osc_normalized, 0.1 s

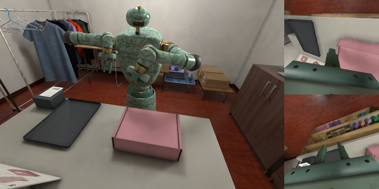R 419 -133 909, 27 0 -96, -1 100 0, 36. L 629 125 916, 29 -37 -89, 11 93 -35, 0. Base. Camera 1156 355 1266, -81 -24 -54, -31 95 4

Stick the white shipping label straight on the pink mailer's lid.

[0.000, 0.000, 0.000, 0.000, 0.000, 0.000, 0.34, 0.000, 0.000, 0.000, 0.000, 0.000, 0.000, 1.00, -0.089, -0.088, -0.015]
